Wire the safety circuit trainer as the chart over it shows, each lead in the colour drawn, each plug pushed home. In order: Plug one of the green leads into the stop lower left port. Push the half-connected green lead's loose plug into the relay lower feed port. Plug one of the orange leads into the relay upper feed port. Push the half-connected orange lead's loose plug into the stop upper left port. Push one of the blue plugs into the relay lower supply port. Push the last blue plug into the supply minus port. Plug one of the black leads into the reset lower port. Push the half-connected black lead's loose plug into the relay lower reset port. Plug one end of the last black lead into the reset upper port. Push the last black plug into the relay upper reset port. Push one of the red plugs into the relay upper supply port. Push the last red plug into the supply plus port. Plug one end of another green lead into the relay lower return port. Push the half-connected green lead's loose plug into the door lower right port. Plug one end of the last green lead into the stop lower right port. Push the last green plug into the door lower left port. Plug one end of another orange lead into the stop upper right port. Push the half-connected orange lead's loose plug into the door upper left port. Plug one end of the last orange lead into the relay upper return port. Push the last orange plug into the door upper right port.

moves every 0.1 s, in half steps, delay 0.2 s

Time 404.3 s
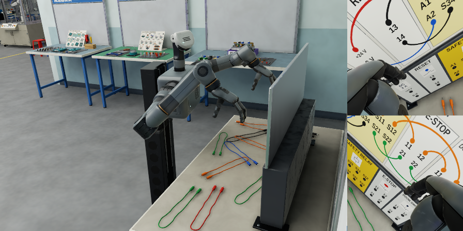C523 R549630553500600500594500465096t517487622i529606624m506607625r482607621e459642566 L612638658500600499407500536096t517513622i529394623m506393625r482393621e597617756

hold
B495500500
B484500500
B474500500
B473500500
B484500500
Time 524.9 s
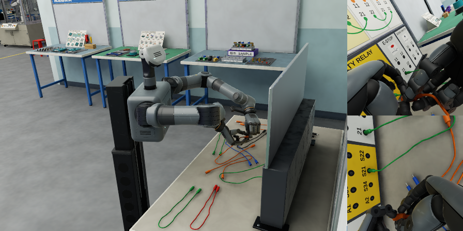C523 R581693622598513518496591458005t517534623i524558625m506551625r487541566e527627552 L587693621493593463485535592000t518467608i525444608m506455564r486457556e538642732

Rr500500497
hold
Rr500500497
hold
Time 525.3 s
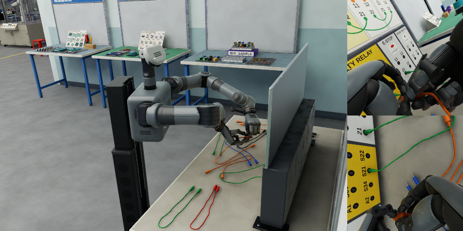C523 R581693622598513518496591458001t516536623i524558625m506549623r487541562e527627552 L587693621493593463485535592001t518467608i525445608m506455564r486457556e538642732

Ri499486495r500501497
Lt501495498i500505497
Lt500499500i500501500
Rt503522492r500501498 Lt500501500i500499500
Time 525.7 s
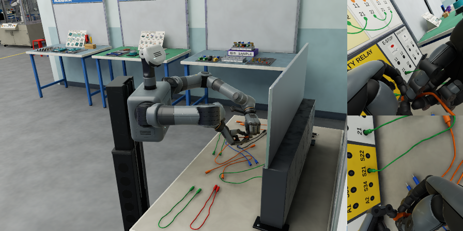C523 R581693622598513518496591458001t516536623i524558625m506549623r487541559e527627552 L587693621493593463485535592001t518467608i525445608m506455564r486457556e538642732

Lt500502500i500498500
Lt500502499i500498499
Lt500502500i500497500
Lt500507500i501491500m500501504r500501503
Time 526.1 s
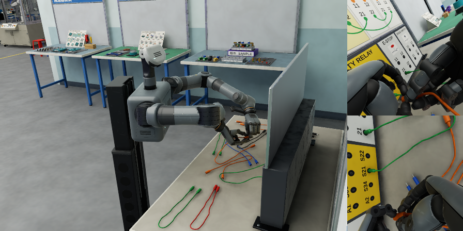C523 R581693622598513518496591458001t516537623i525559625m506549623r487542557e527627552 L587693621493593463485535592002t518468608i525443609m506455564r486457556e538642732

Lt500507501i501491501m500501507r500502506
Lt500504500m500501507r500503507
Lm500500506r500501506
L500498500i500499500m500500504r500500505
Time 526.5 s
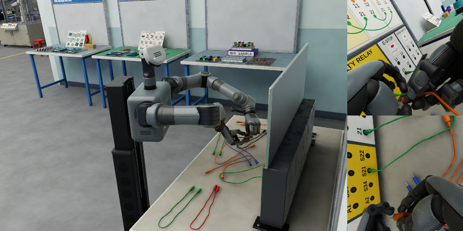C523 R581693622598513518496591458000t516537623i525559625m506549623r486542556e527627552 L587693621493593463485535592012t518475608i526435609m506456567r487458559e538642732

L504496502m500500503
L512488506
L520478515503500500500
R502500496499502498500 L521472539507500499500
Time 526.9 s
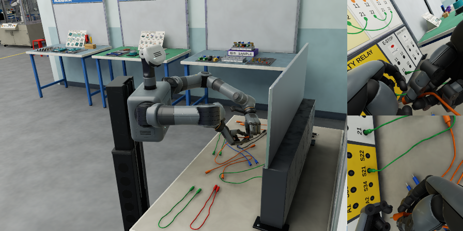C523 R581693622598513518496591458000t516537623i525559625m506549623r486542556e527627552 L588692622493593463485535592014t518475608i526433609m506456574r487460566e538642732

R505500491497506500500 L513474571512500498500
R514498476492514506500 L503476597518500496500e464462541
R531498449484528512500 L496480611520500497500e456458545
R549500423477540516500 L495480616523500497500e452458543
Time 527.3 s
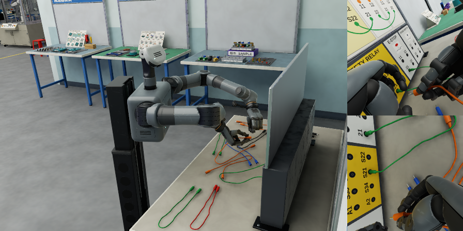C523 R582693621598513516495590457000t516537623i525559625m506549623r486543556e527627552 L592687630494594468485531594014t518475608i526432609m506456574r487460566e535639735

R559504410474546518500 L494484617523500497500e451462539
R561506410474546518500i499485495m500492496 L494484617523500497500e451462534
R555514421477540519500t504524490i499483494m500490495 L494484617523500497500e451466529
R542516441483532514500t504527488i498481493m500489494 L495484606522500498500e456470522
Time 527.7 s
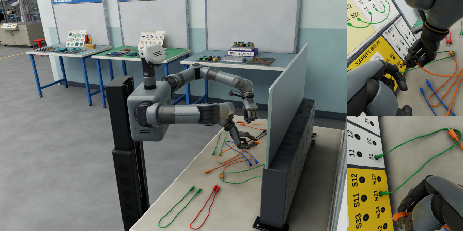C523 R591693605596524487473581448000t516537623i525559625m506549623r486542556e528627555 L591683655497598483485517598014t518475608i526432609m506456574r487460566e525630745

R525514464489518506500 L494486582517500499500
R512508483494508502500t503522491i499484494m500492495 L495490555512500498500
Rm500492496
L499500506
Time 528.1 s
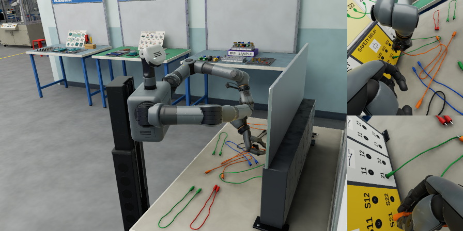C523 R600696591588530462453570447000t516537623i525559626m506548623r486542556e530631560 L590680677500600497485503599014t518475608i526432609m506456574r487460566e515624750

L500500500501500502500
hold
hold
R512500496499496496500
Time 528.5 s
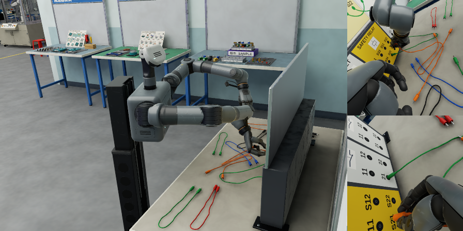C523 R600697590587530461452570447000t516537623i525559626m506548623r486542556e531631561 L590680681500600500485500599014t518475608i526432609m506456574r487460566e514623751

R525500490497490492500
R532500485496490495500
R530500486498494497500
R524500486
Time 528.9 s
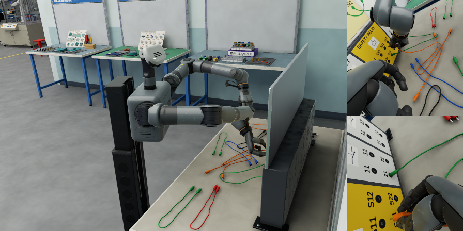C523 R603697590589527463456570444000t516537623i525559626m506548623r486543556e530631560 L590680681500600500485500599014t518475608i526432609m506456574r487460566e514623751

R521500488 L500500500
R520498487
R522498485t504524491i499483494m500491495
R524500486t504527489i498481493m500490494
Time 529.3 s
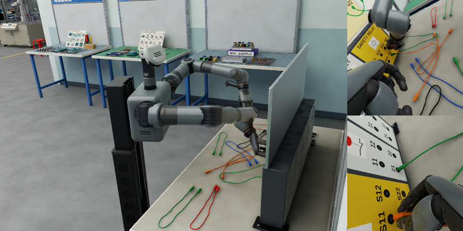C523 R608697587590525465458570442000t516537623i525559626m506547623r486543556e530632560 L590680681500600500485500599014t518475608i526432609m506456574r487460566e514623751

R526500484t505530487i498480492m500489493
R523500484t505531485i498478491m500488492
L505502496
hold
